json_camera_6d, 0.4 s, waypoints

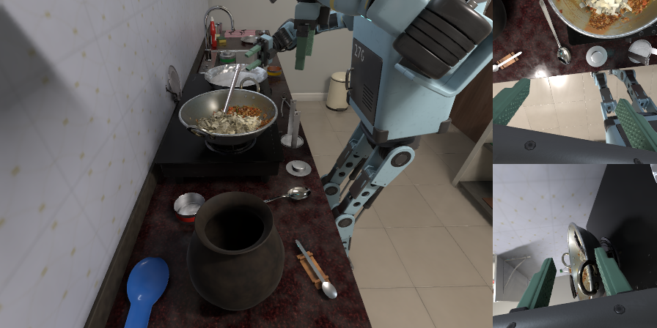R 10 -411 1077, -69 61 -39, 5 58 81, 50. L 145 -267 672, 1 79 62, 33 -59 74, 108. Base. Camera 1453, -1 -78 -62
{"right": {"position": [0.010, -0.411, 1.077], "rotation": [-0.722, -0.540, 0.433, 0.053, 0.580, 0.813], "gripper": 0.050}, "left": {"position": [0.145, -0.267, 0.672], "rotation": [-0.943, -0.195, 0.269, 0.332, -0.585, 0.740], "gripper": 0.108}, "base": [0.000, 0.000, 0.000]}

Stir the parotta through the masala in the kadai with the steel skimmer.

{"right": {"position": [0.004, -0.402, 1.078], "rotation": [-0.720, -0.544, 0.431, 0.051, 0.578, 0.814], "gripper": 0.050}, "left": {"position": [0.145, -0.268, 0.673], "rotation": [-0.945, -0.193, 0.266, 0.328, -0.588, 0.740], "gripper": 0.108}, "base": [0.000, 0.000, 0.001]}
